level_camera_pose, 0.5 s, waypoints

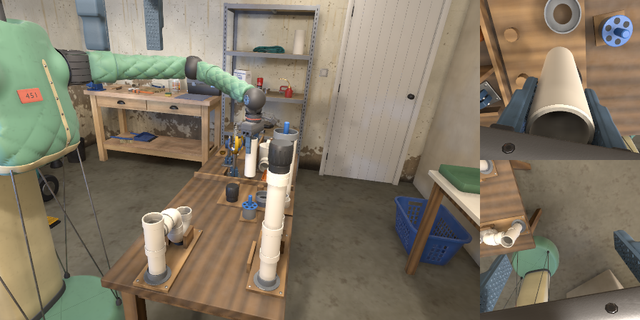R -127 -2 350, 0 100 0, -18 0 -98, 110. L 68 396 1101, 0 100 0, -52 1 -85, 48. Base. Camera 655, 2 38 93, 100 -5 0
R468499338500600500482500402110 L517599525500600500448501415048 B500500500

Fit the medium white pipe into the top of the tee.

R468499337500600500482500402110 L491582484500600500450500414038
